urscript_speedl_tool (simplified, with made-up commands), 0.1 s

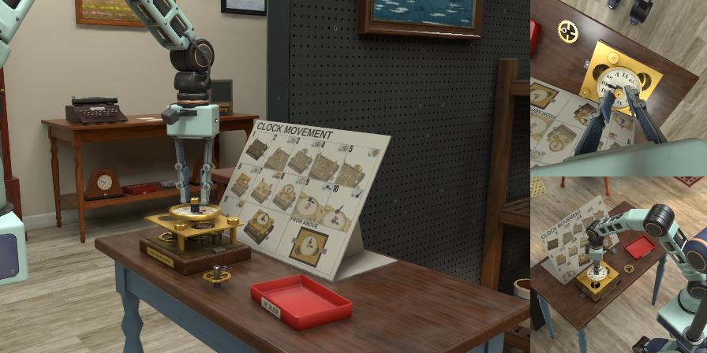R -145 259 1146, 0 100 1, -98 0 19, 30. Base. Camera 395, 0 19 98, 100 -1 0

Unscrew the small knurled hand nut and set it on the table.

speedl(in_tool([0.000, 0.000, 0.000, 0.00, 0.00, 0.00]), a=5)
rq_move(233)
set_base([0.000, 0.000, 0.00])
